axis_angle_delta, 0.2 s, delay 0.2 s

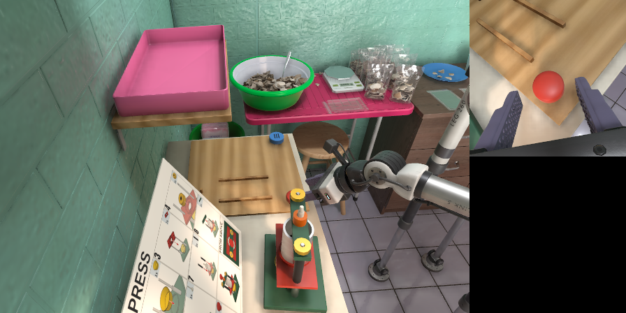R 641 -61 75, 46 -55 -70, -77 -64 0, 58. Base. Camera 919 444 678, -15 -74 -65, -97 23 -5

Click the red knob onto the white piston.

position: 0.7 -0.6 -1.4
base: 0.0 0.0 0.0
